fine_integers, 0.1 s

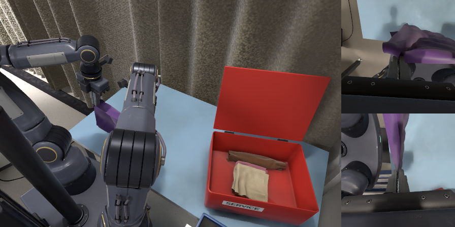R 302 -21 277, -10 11 -99, 99 15 -8, 2. L 265 180 302, -9 11 -99, 13 -98 -12, 2. Base. Camera -16 -437 868, 53 45 -72, 65 -76 0
30242,-2135,27724,-19604,-22644,-326,233,26495,18034,30155,-30148,-2000,1254,216,0,0,0

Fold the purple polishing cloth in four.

29935,-2133,27809,-19604,-22684,-364,0,26183,18042,30231,-30137,-1988,1232,0,-3254,-2,0
